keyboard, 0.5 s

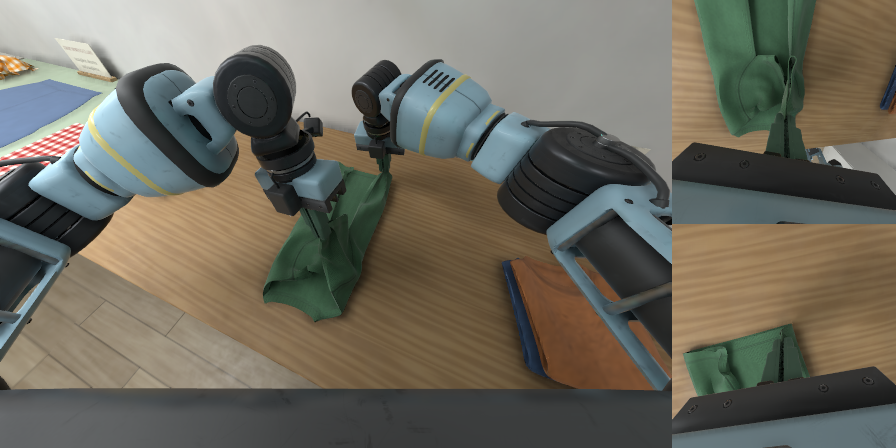R 127 368 480, 25 95 18, 89 -16 -42, 3. L -25 295 219, 25 96 -11, 83 -27 -48, 3. Base. Head 0 52. Camera 1226, 0 79 62, 100 0 0

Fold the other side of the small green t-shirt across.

R> a13 f13 w6 i1 l3 z2 L> a35 f34 w16 e7 l5 z2
